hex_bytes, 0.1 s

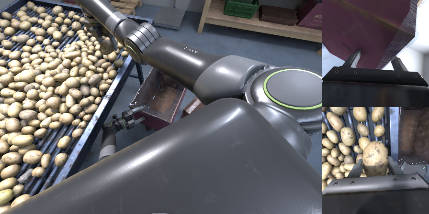R -255 423 551, 2 100 7, 94 1 -33, 65. L -114 726 323, 78 27 57, 2 -91 40, 80. Camera 1303, 0 89 45, 100 0 0

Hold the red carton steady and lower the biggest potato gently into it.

8007FF8008008008007F78008008008008008004C5
